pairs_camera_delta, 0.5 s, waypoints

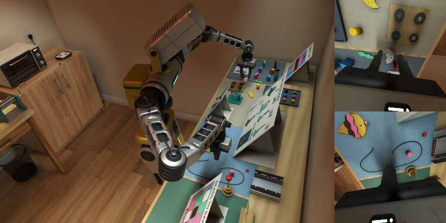R 222 202 1098, 12 76 64, 88 21 -42, 0. L 522 -240 1642, 12 77 63, -84 -27 48, 42. Base. Camera 982, -12 -76 -64

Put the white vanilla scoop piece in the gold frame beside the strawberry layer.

R: position x=+0 y=+0 z=+0 rotation rx=+0.0 ry=-0.1 rz=+0.0 | L: position x=+10 y=+25 z=+38 rotation rx=-0.6 ry=-5.8 rz=-5.1 | base forward=+0 left=+0 turn_left=+0.0
